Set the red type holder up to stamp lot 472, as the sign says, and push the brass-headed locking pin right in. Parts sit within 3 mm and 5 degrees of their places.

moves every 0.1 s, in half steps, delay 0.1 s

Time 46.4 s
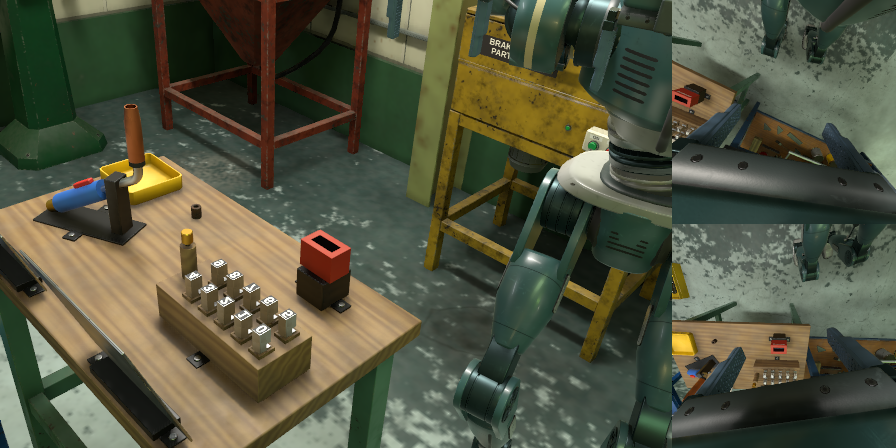C533 R537569473500600501587500450110e527528546 L597568433499600500587500450110e656528390

hold
B505499501
B518497502
B533495504
B545494505
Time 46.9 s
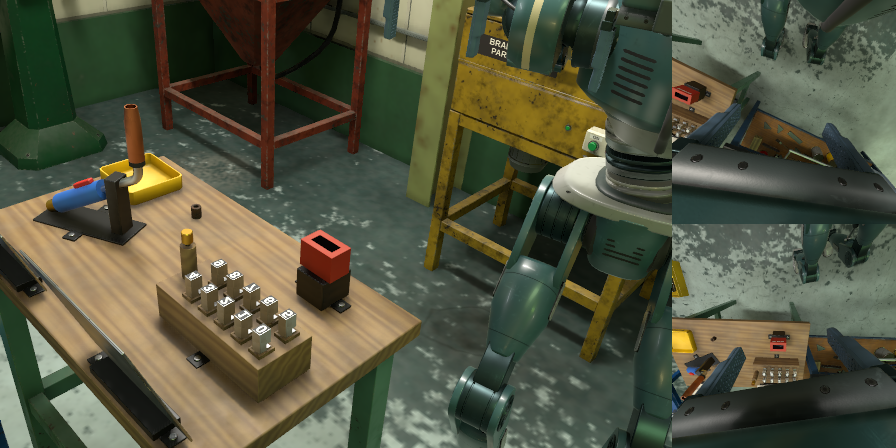C533 R535568470500600500587500451110e525528544 L594568430499600499587500451110e654528388

B547494505
B542494505
B529496504
B513498502
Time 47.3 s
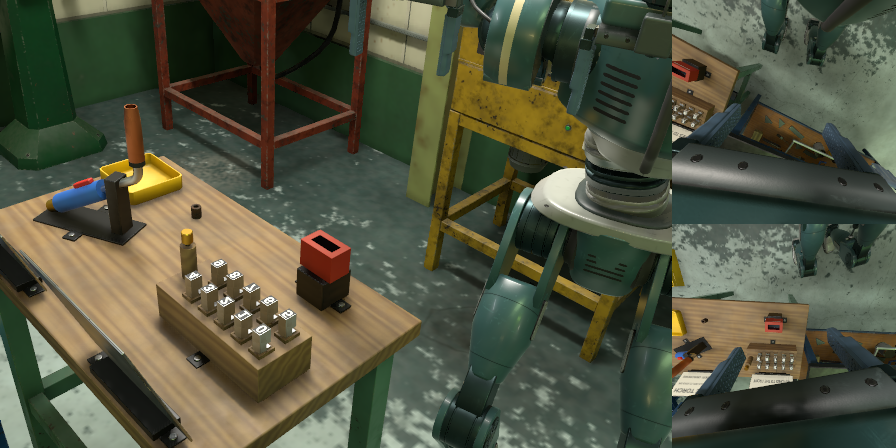C533 R523569452500600501588500452110e512528527 L583568413500600500588500452110e644528373

hold
hold
hold
hold
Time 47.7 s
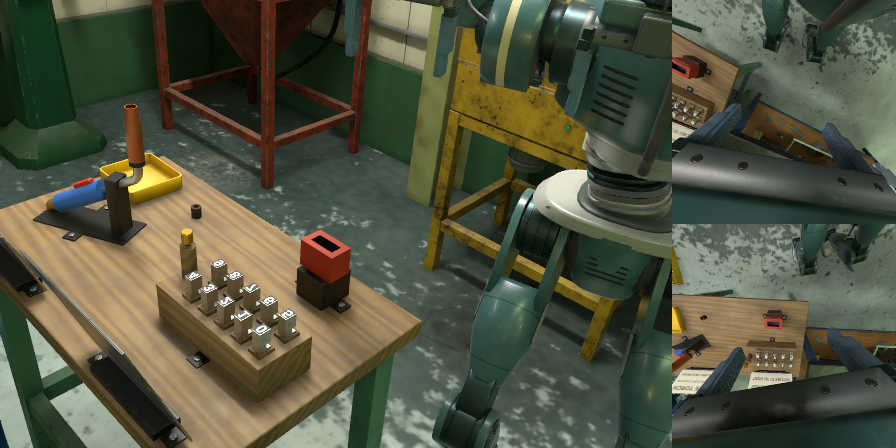C533 R522569451500600501588500452110e510527523 L583568412499600499588500452110e643528370

hold
hold
R492504497500506500460
R484512492500512500460
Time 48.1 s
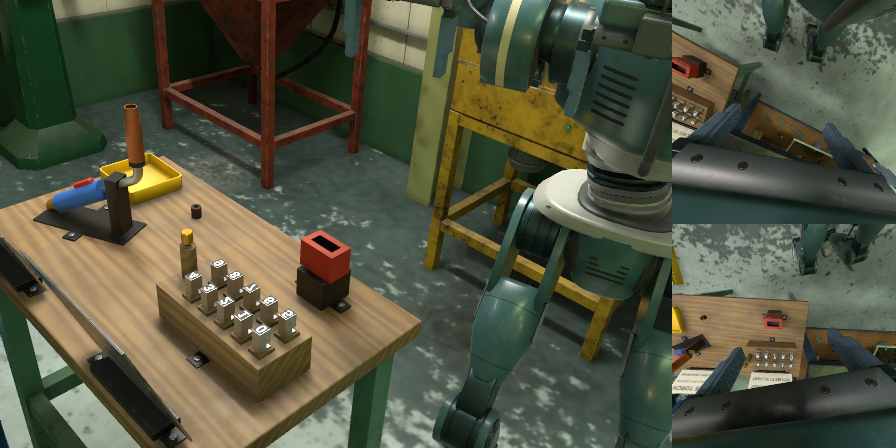C533 R522569451500600501588500452109e510528524 L582568412499600499588500452110e643528370

R471520486500522500460
R462528481500530500460
R455532478500536500460
R451532477500538500460
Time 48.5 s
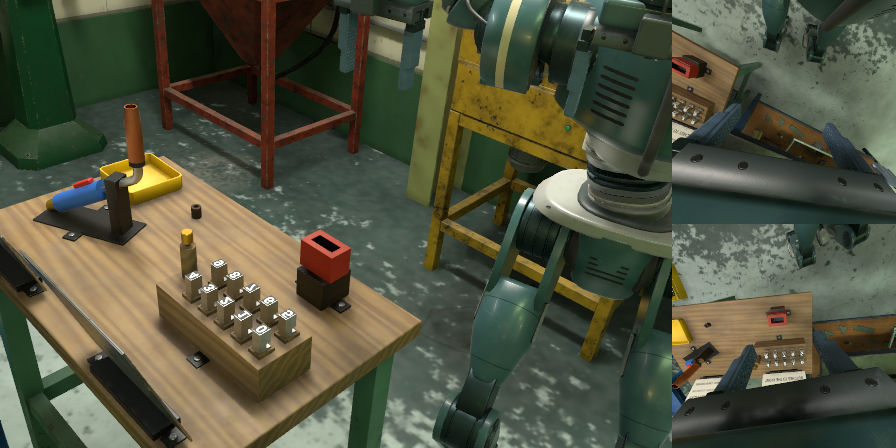C533 R515574448500600501577500437073e509528522 L582568412499600499588500452110e643528370

R451532477500538500462
R453534476499536502500
R453534476499536502500
R453532478498536499500
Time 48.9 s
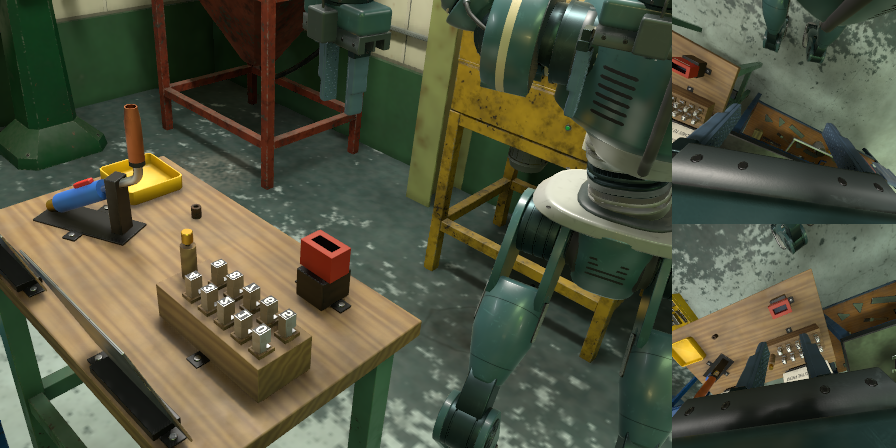C533 R505581442500600501556501417037e508526518 L582568412499600499588500452110e643528370

R453532478498538499500
R453532478499538502500
R453532478499536502500
R453534476500536500500
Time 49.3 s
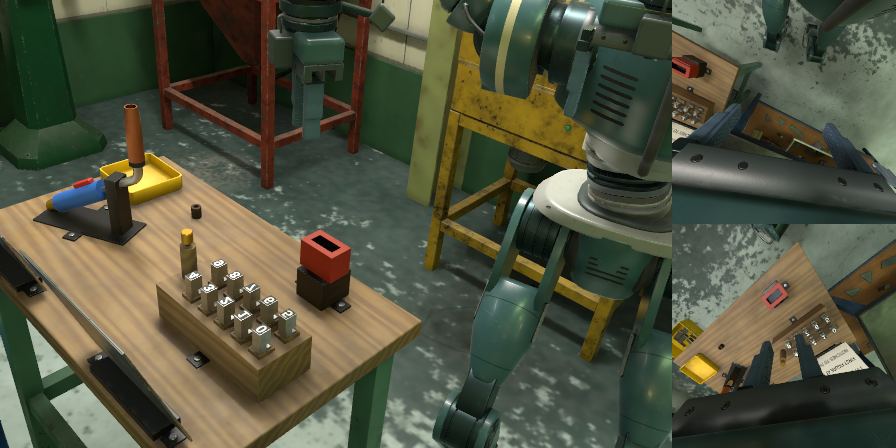C533 R494588437500600501531501405031e506525512 L582568412499600499588500452110e643528370

R453534476500538500500
R453532478498538499500
R455534478497536501500
R457538479499536502500
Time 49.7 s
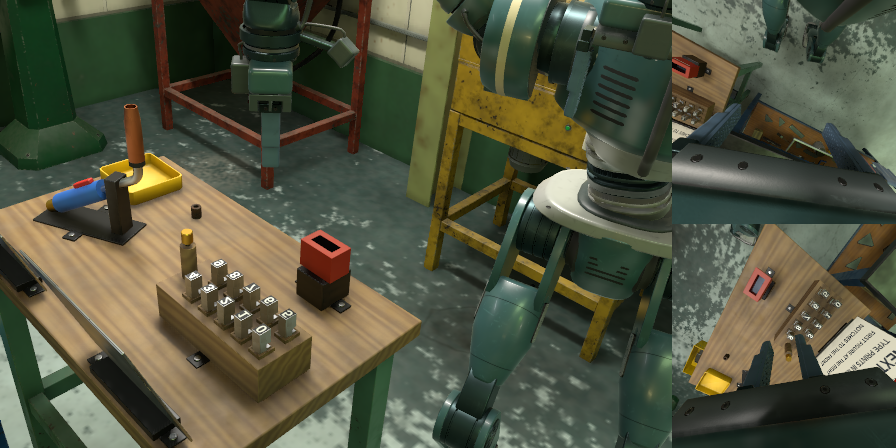C533 R484596433501600500503500400031e504524504 L582568412499600499588500452110e643528370

R458540479500536500500
R462542481500536500500
R466546482499538502500
R467548485499538502500
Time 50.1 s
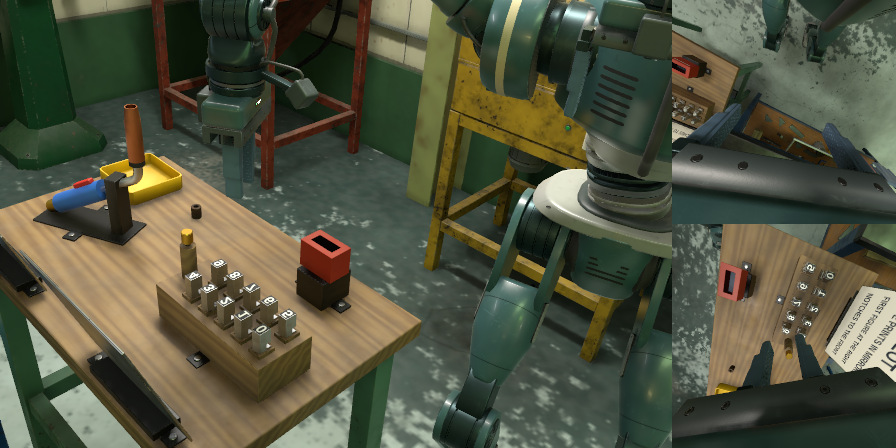C533 R475605428500600501475501403031e501526495 L582568412499600499588500452110e643528370

R467550485498536499500
R469552485498536499500
R471550486500536500500
R471548486500534500500
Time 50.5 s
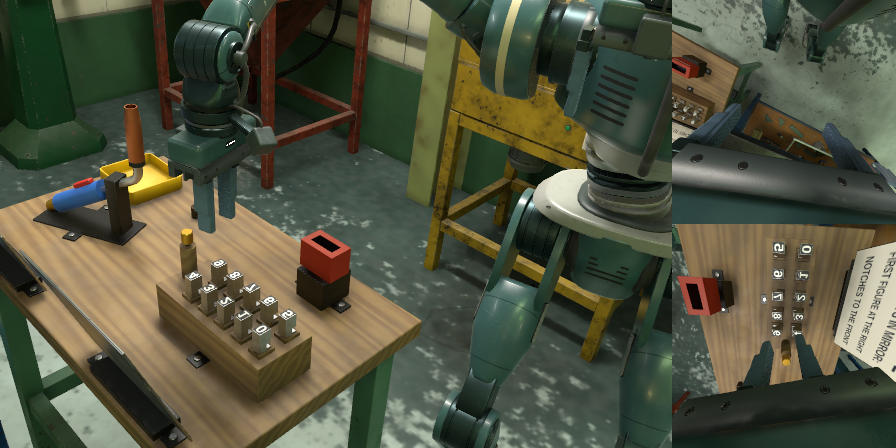C533 R468616425501600500449500414031e499529487 L582568412499600499588500452110e643528370

R475542487499530502500
R480532491499524502500
R487522494500516500500
R491514495498510499500
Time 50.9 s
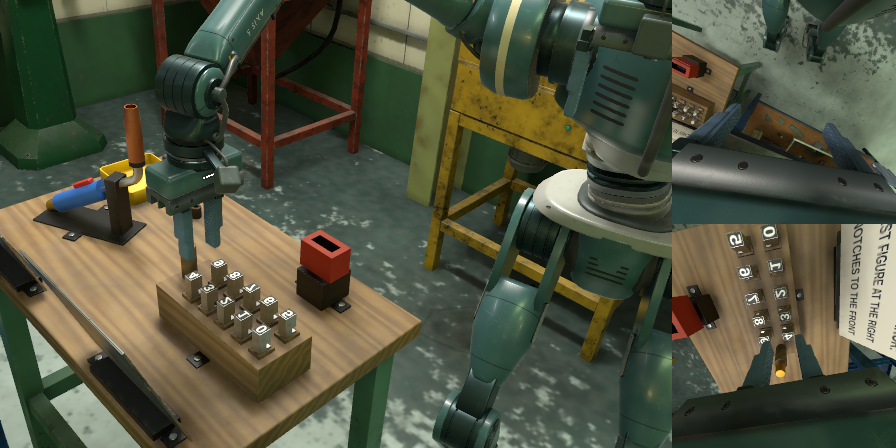C533 R463624423500600500432500427031e497533480 L582568412499600499588500452110e643528370

hold
R500502500
hold
hold
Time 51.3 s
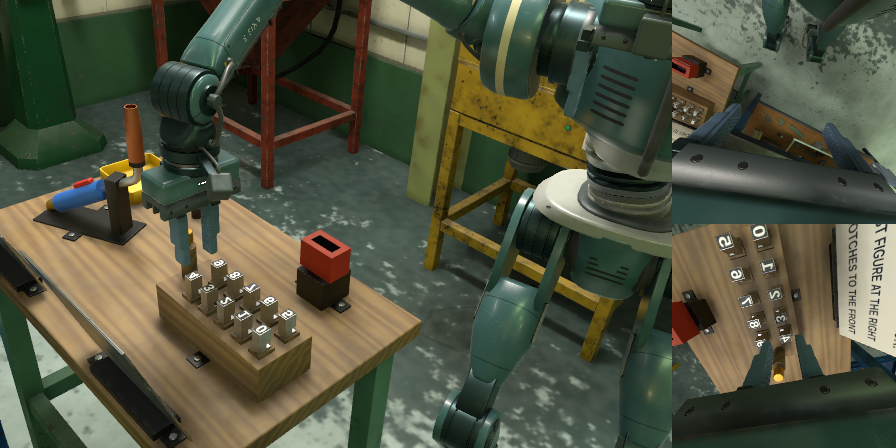C533 R463626422500600500430500429031e497535479 L582568412499600499588500452110e643528370

R497514501502500501500
R497530503
R494540504502502501500
R494544504
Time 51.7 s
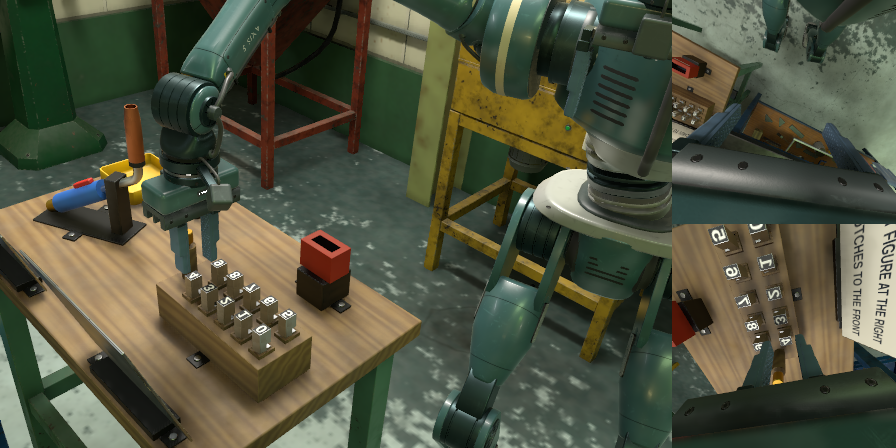C533 R462630422500600501430500429031e497536477 L582568412499600500588500452110e643528370

R497538501
R500526500
R500512500500500500500
hold
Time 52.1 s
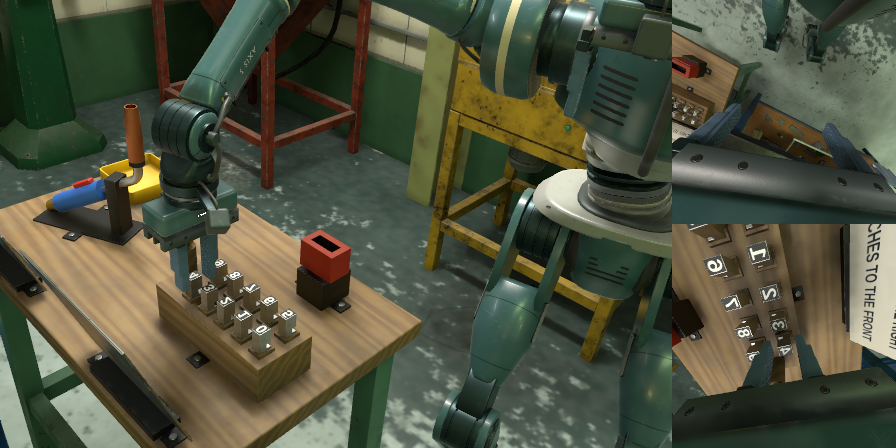C533 R462637423500600501429501429031e495540475 L582568412499600499588500452110e643528370

hold
R500498500500500500469
hold
hold
hold
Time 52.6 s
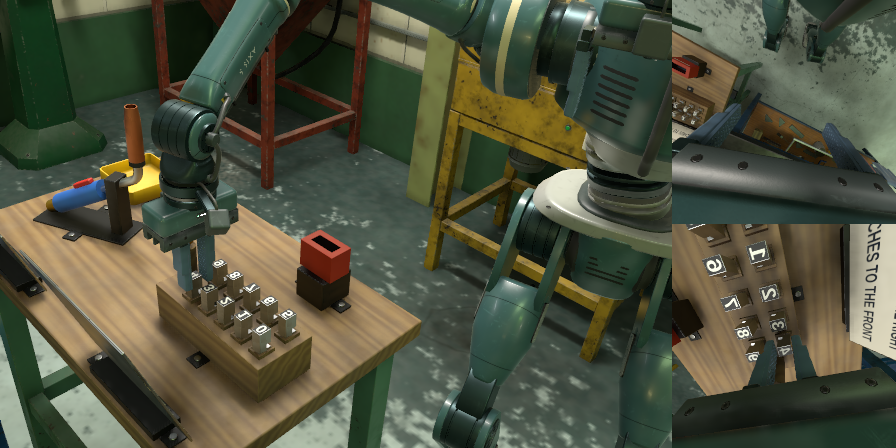C533 R462637423500600501429501429018e495540475 L582568412499600499588500452110e643528370

R500498500
R500484500
R502466501
R507444504
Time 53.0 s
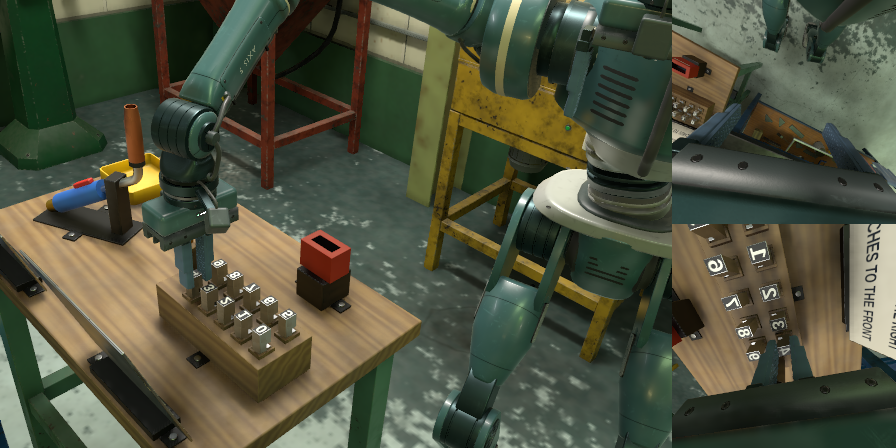C533 R462636423500600501429501429017e496539475 L582568412499600500588500452110e643528370

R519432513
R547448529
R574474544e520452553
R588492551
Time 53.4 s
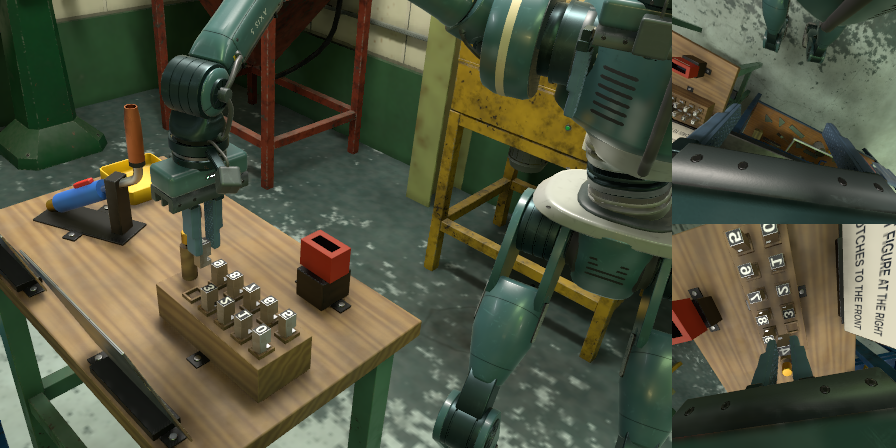C533 R467624426500600501429500429017e498531483 L582568412499600500588500452110e643528370

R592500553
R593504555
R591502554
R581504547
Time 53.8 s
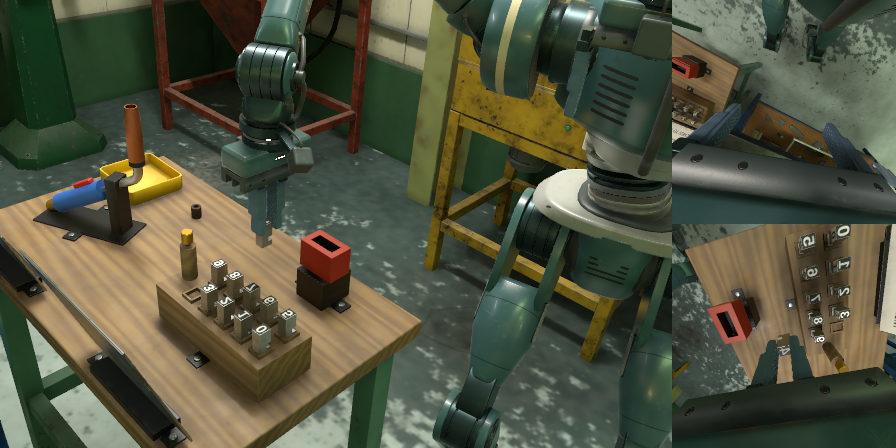C533 R486623438500600501429500429017e503523495 L582568412499600500588500452110e643528370

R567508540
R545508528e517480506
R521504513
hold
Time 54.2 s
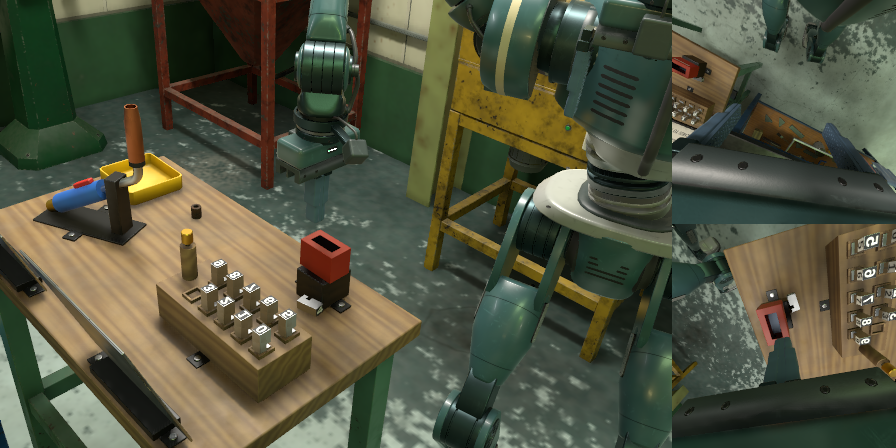C533 R501624446500600501429500429000e508517500 L582568412499600500588500452110e643528370

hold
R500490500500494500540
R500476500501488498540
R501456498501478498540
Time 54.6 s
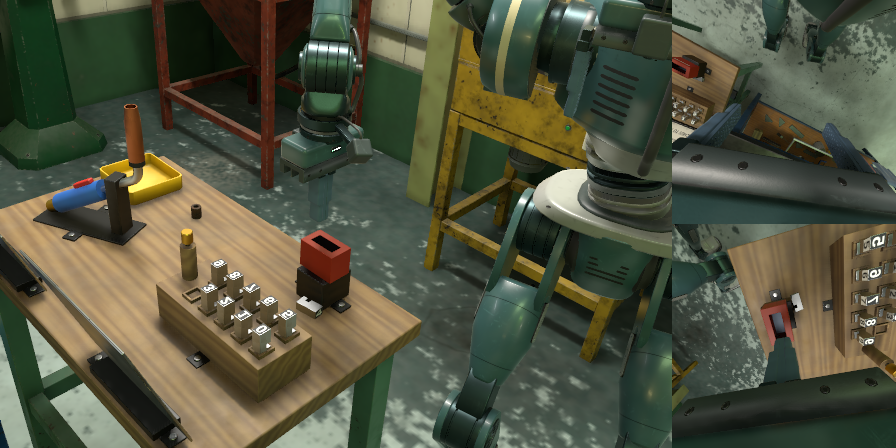C533 R501623447500600501430501428000e509516500 L582568412499600500588500452110e643528370

R501440498499470497540
R501430498499466496535
R501428498502464494500
R501428498501462496500
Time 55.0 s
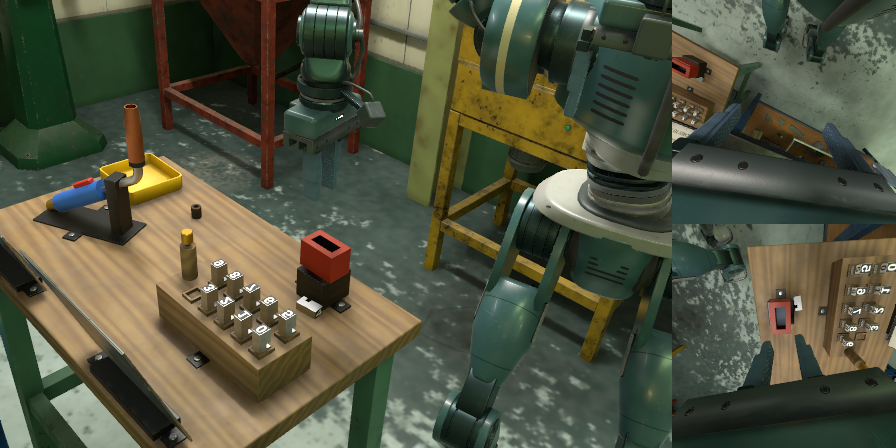C533 R501611446502600501446502416034e511516509 L582568412499600500588500452110e643528370

R501430498501462496500e511498523
R499438496501464496500e507498511
R498452489499464496500e497504501
R493490477500464494500
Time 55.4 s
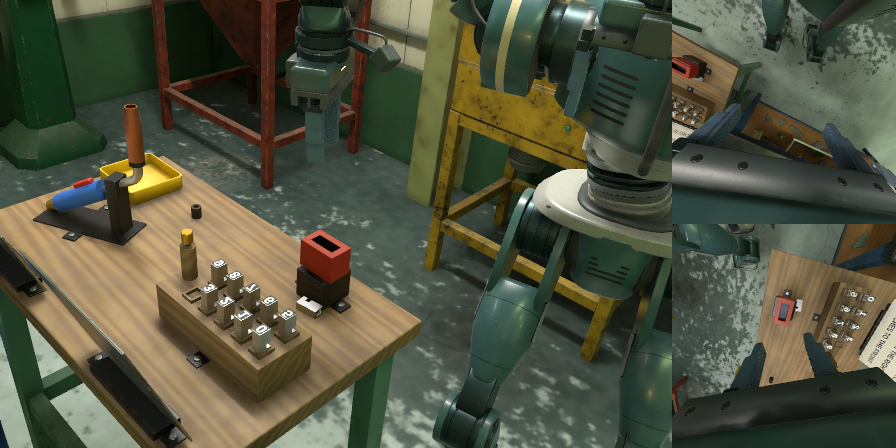C533 R501596446505600502472504404051e513516514 L582568412499600500588500452110e643528370

R490530467502464494500
R488552462501464496500
R488560462499462496500
R491564471499462496500
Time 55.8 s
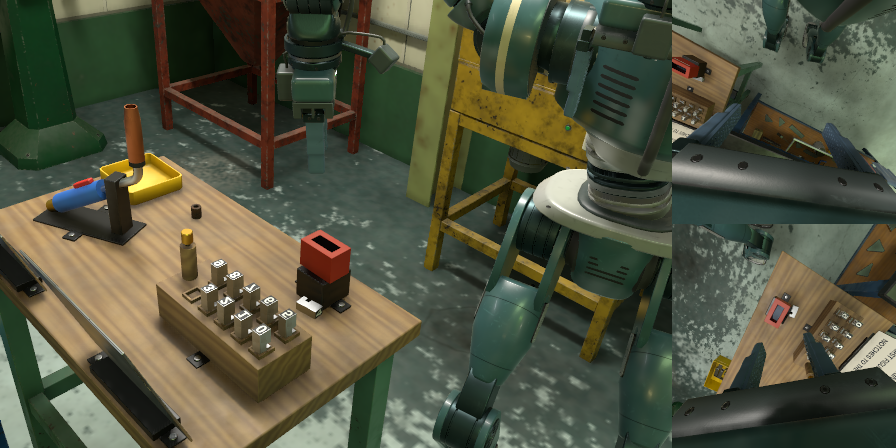C533 R500600439508600505500505400051e507520507 L582568412499600499588500452110e643528370

R495568484499464497500
R500570494499464497500
R501572498499464496500
R500572500499464496500
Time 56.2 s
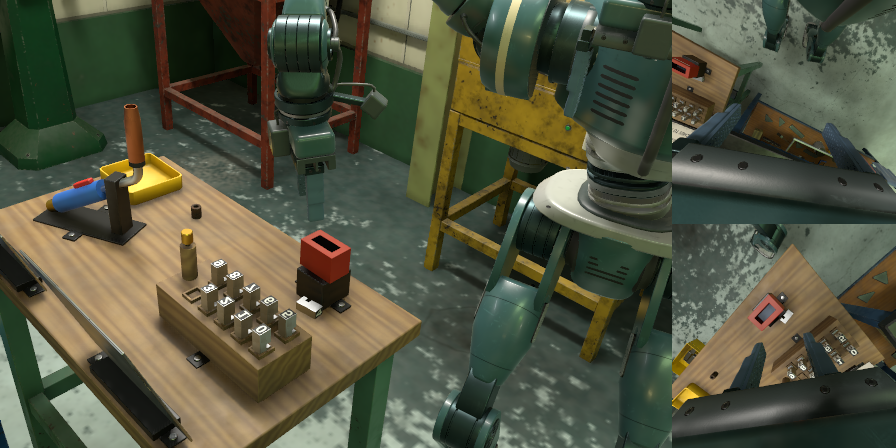C533 R498614435509599507528504404051e501527498 L582568412499600499588500452110e643528370

R500572500499464496500
R500572500499464496500
R501570498499464496500
R502570501499464497500
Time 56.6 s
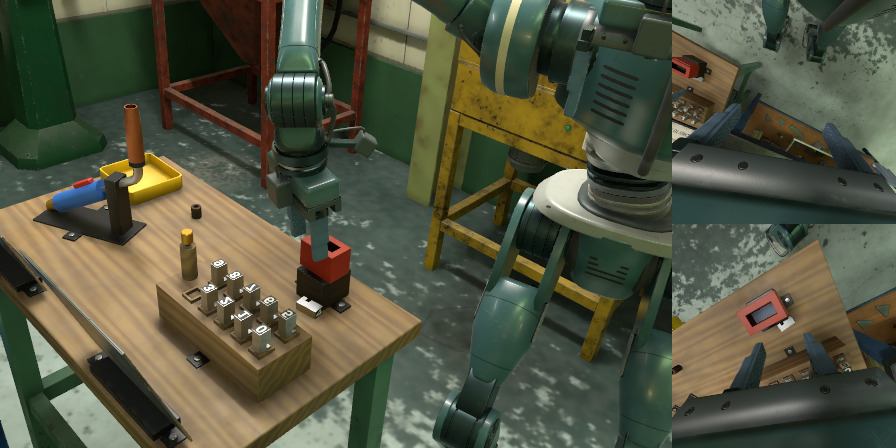C533 R499630435511599510553503416051e497534492 L582568412499600499588500452110e643528370

R500568500499466497500
R500560500499470496500
R500546500501476498500
R500530500500484500500
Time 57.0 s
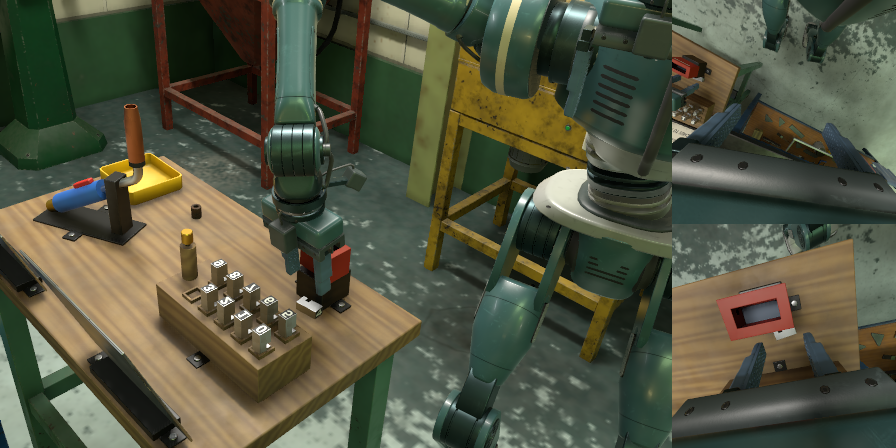C533 R499645435511599513573501432051e494541484 L582568412499600499588500452110e643528370

R500520500500490500500
R500510500
hold
hold
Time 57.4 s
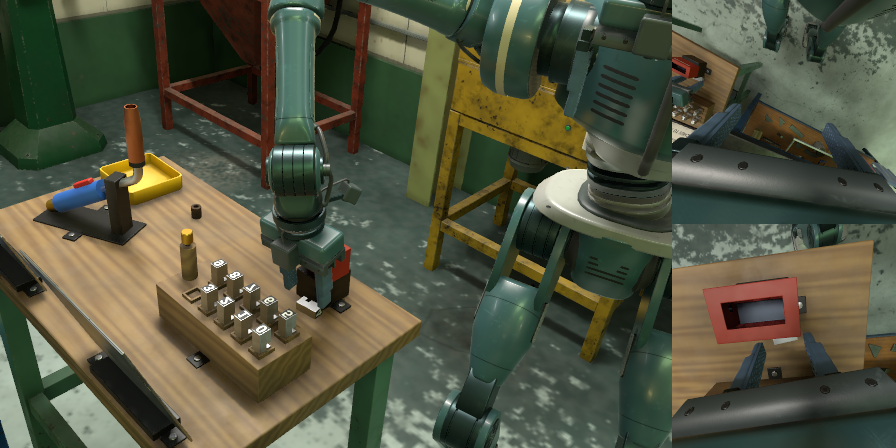C533 R499650435510598514579501439051e494543481 L582568412499600499588500452110e643528370

R500510500498498499500
R501522503
R501528503500496500500
R502528501
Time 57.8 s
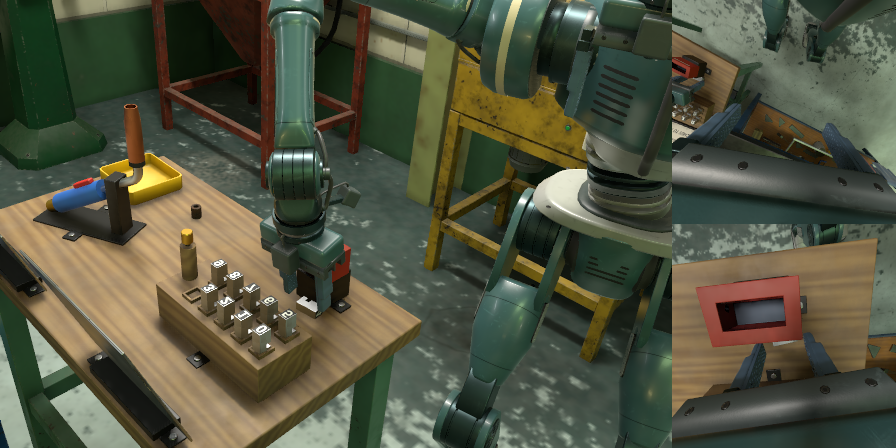C533 R499652436510599513579500439051e493544481 L582568412499600499588500452110e643528370

R502522501
R501516503
R501508503
hold
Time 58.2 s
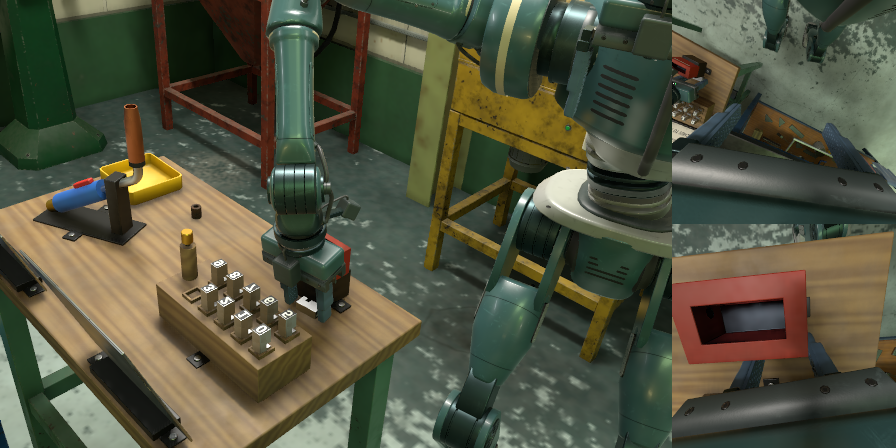C533 R499657436510599514580500440051e493546478 L582568412499600499588500452110e643528370

R500500500
R500500500500500500460
R500500500501500498460
R500500500501500498460
R500500500500500500500
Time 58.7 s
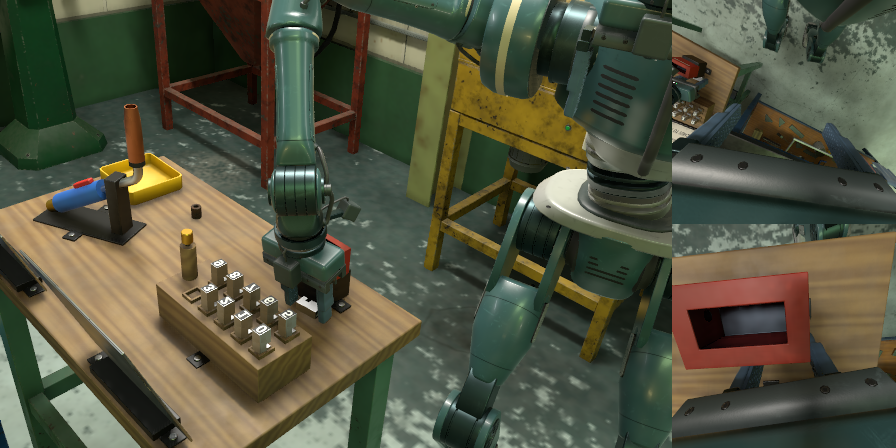C533 R499657436511598514580500440051e493547478 L582568412499600499588500452110e643528370

R500500500
R500500500500500500460
R500500500500500500460
R500500500
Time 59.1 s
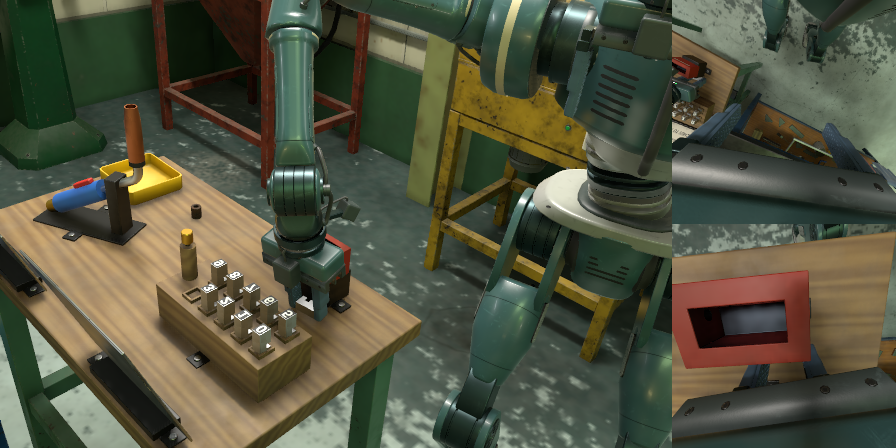C533 R499657436511598514580500440036e493547478 L582568412499600500588500452110e643528370

R498498499
R492484499
R480472504
R459478528500504500500
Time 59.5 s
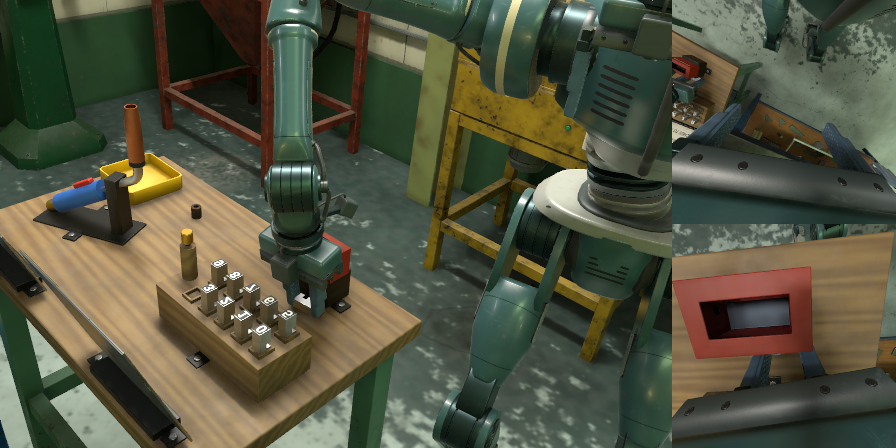C533 R498655436511598514580500441035e493546479 L582568412499600500588500452110e643528370

R436488556500510500500
R425496572500512500500
R424498573502510501500
R424500573502510501500
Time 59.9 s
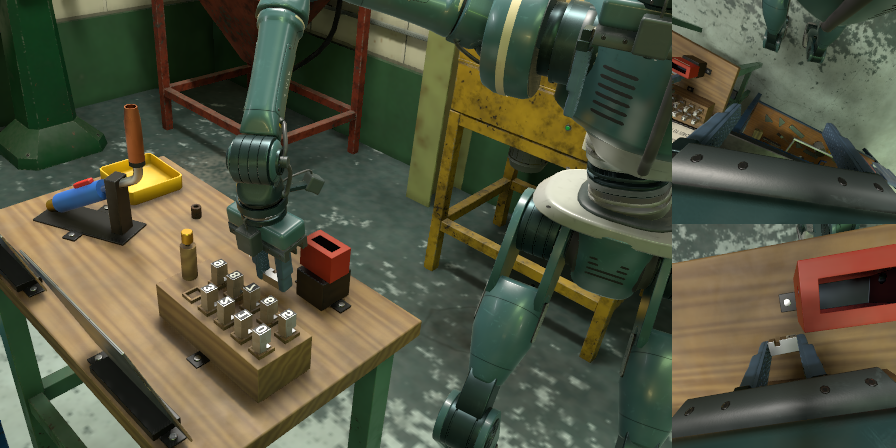C533 R484653448512598513576499435035e492547493 L582568412499600500588500452110e643528370

R428502568501510503500
R442510558501508503500
R458518543502504501500
R476522521500502500500
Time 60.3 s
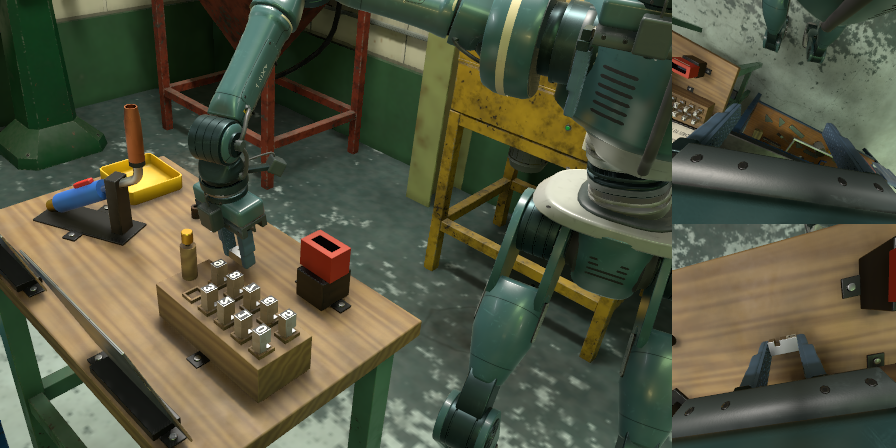C533 R471654462512598513572500431035e493552505 L582568412499600500588500452110e643528370

R491520508
hold
R501502498
hold
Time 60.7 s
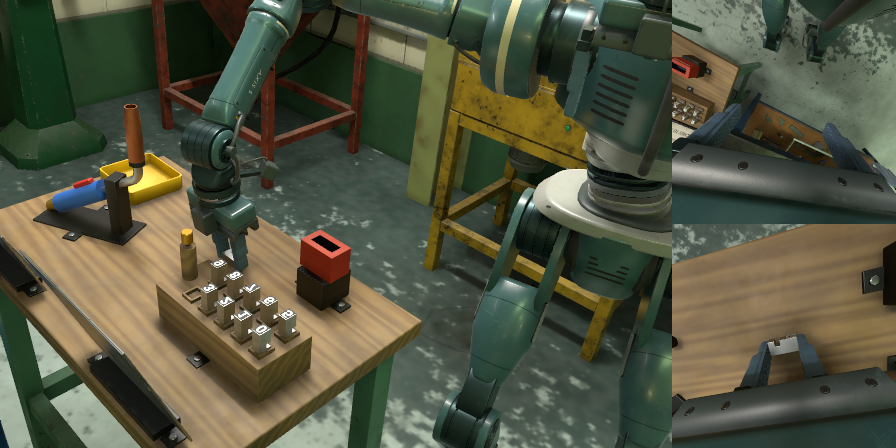C533 R468657463512599512572500430035e493554505 L582568412499600500588500452110e643528370

hold
R500502500500500500517
hold
hold
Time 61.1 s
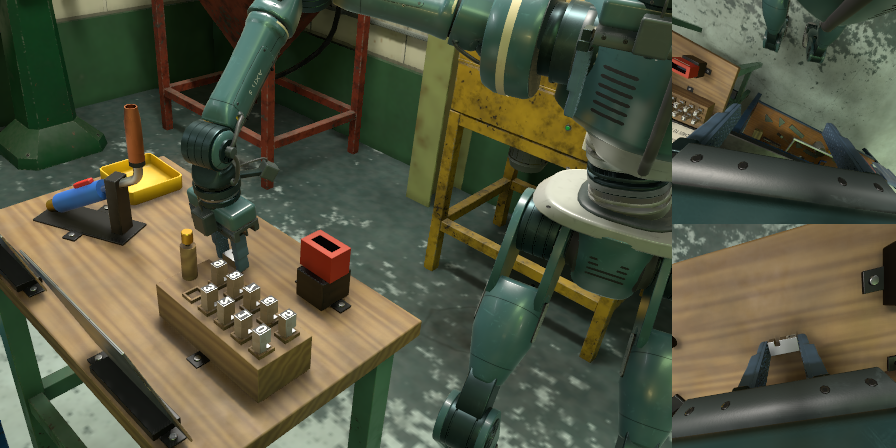C533 R469658463512598512572500430042e493554505 L582568412499600499588500452110e643528370

hold
R500496500
R496482499
R497468497499504502479
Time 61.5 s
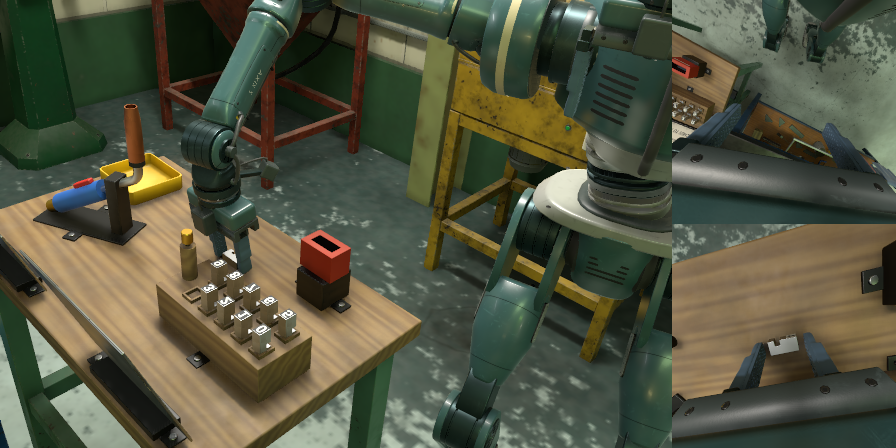C533 R469657463512599512572500430052e493554505 L582568412499600499588500452110e643528370

R500470494500516506500
R502482494501526511500e506482508
R502490494502532513500e505480504
R502492494501534515500
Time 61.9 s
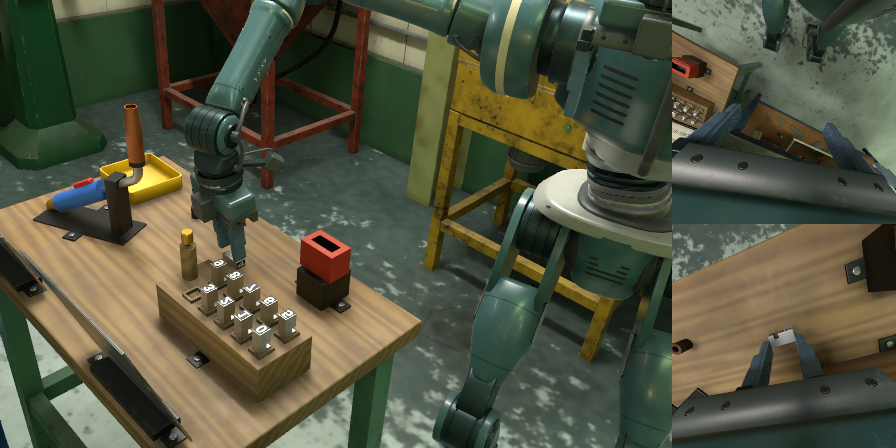C533 R468652462508599511561504421031e494552508 L582568412499600500588500452110e643528370

R504494495499534515500
R504494495499532515500
R504494495501532515500
R504494495501534515500
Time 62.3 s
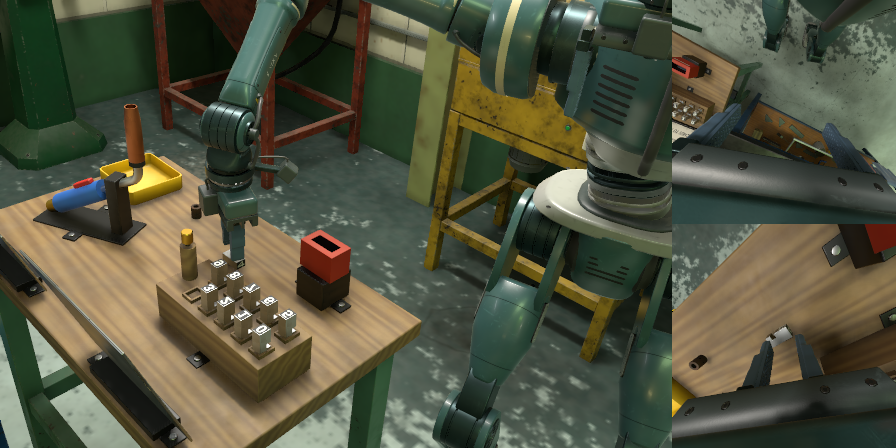C533 R469650461499599510539510408031e495548508 L582568412499600499588500452110e643528370

R503494497499534515500
R505494498499534515500
R504494495499534515500
R504496495499534515500
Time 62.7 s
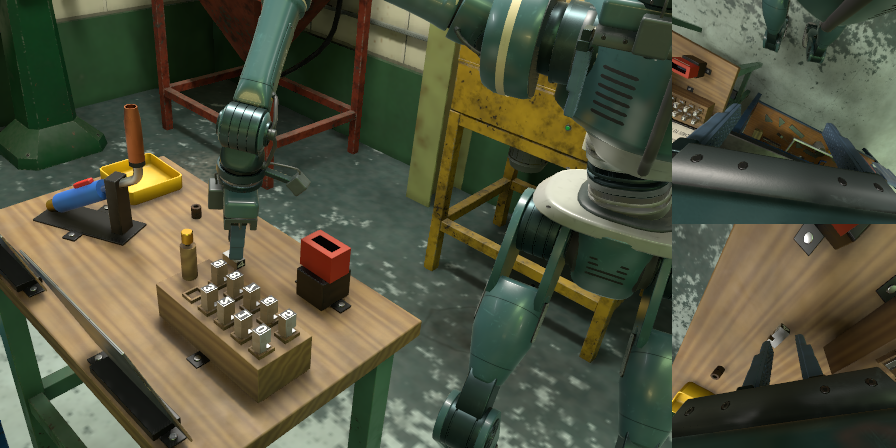C533 R470649460490599512513513402031e495544506 L582568412499600499588500452110e643528370

R503498497499532515500
R505500498501532515500
R505502498501534515500
R505504498499534515500
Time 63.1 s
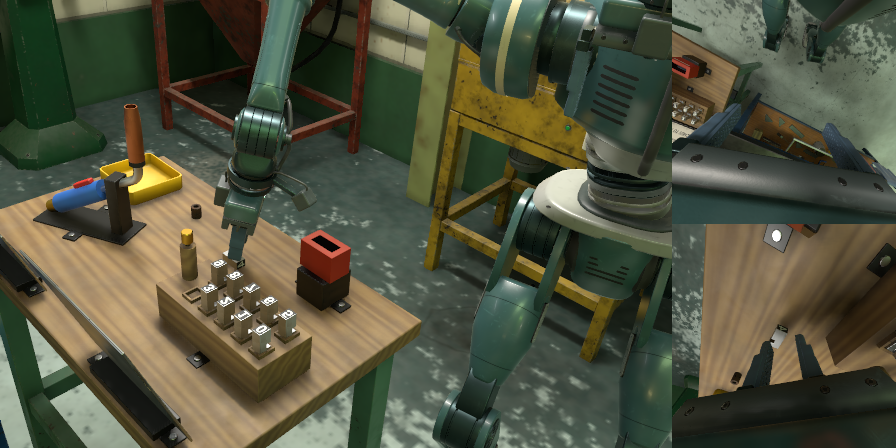C533 R471648459482597515487513402031e495540501 L582568412499600499588500452110e643528370

R505504498499534515500
R503504497499534515500
R503504497499534515500
R505504498499534515500
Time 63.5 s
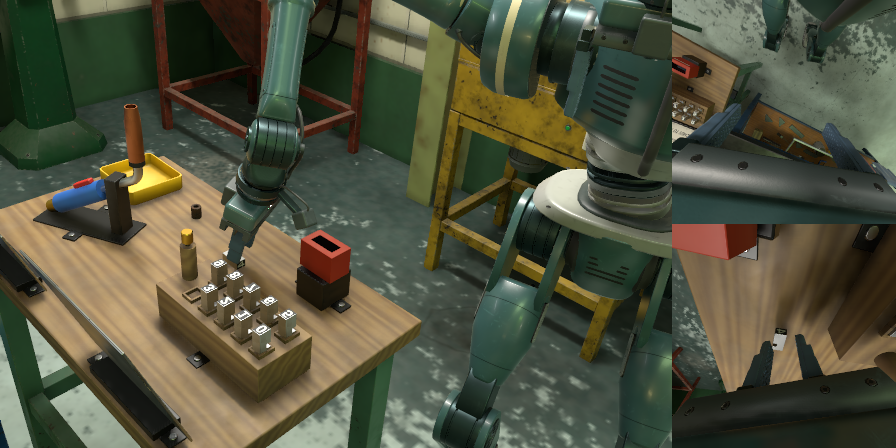C533 R472649459476595520461510408031e495540496 L582568412499600499588500452110e643528370

R507504498499534515500
R507504498499532515500
R505502498500528513500
R503502499501524511500
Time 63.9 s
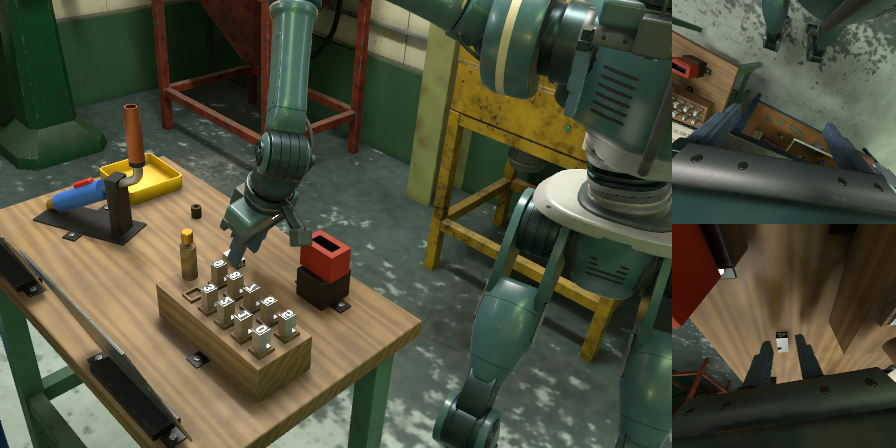C533 R473650459471592527439504421031e494540490 L582568412499600499588500452110e643528370

R501502498500518506500
R502502501501512504500
R502500501
hold
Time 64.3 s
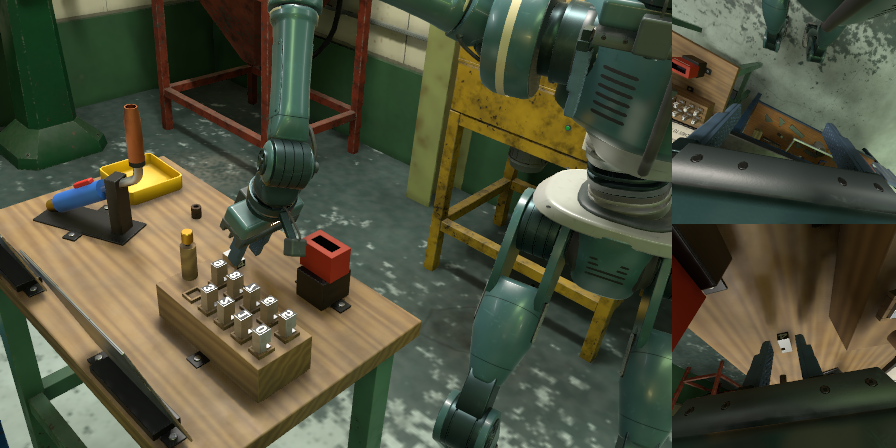C533 R473651458470590531430501428031e494540486 L582568412499600499588500452110e643528370

hold
hold
R496510505500502500500
R495520509
R492524510
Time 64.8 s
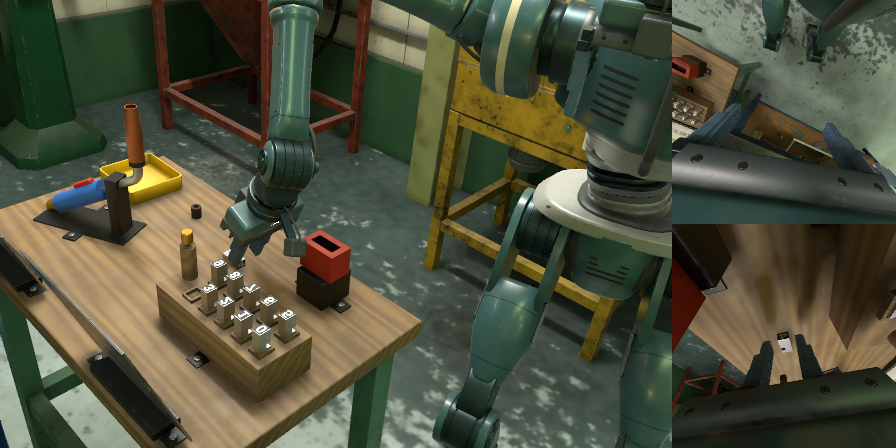C533 R473651459470590531430501429031e494541486 L582568412499600500588500452110e643528370

R492524512
R493520508
R496516505
R497508503
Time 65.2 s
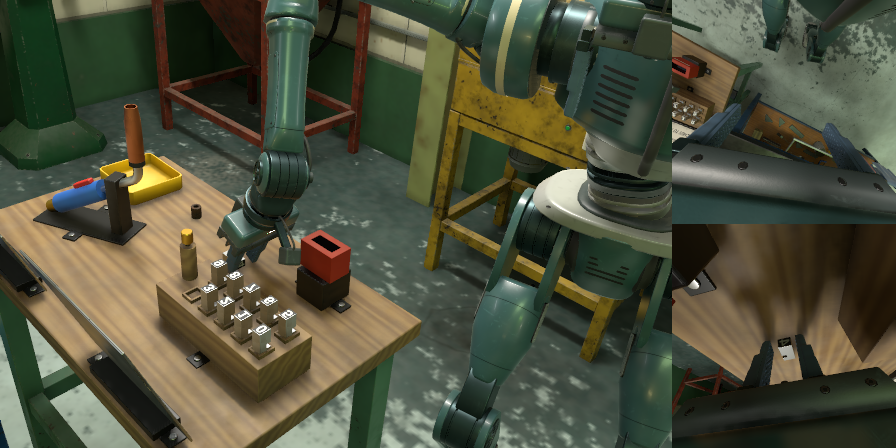C533 R472656461470590531430501429031e493544485 L582568412499600500588500452110e643528370

hold
R497502501500502500469
hold
hold
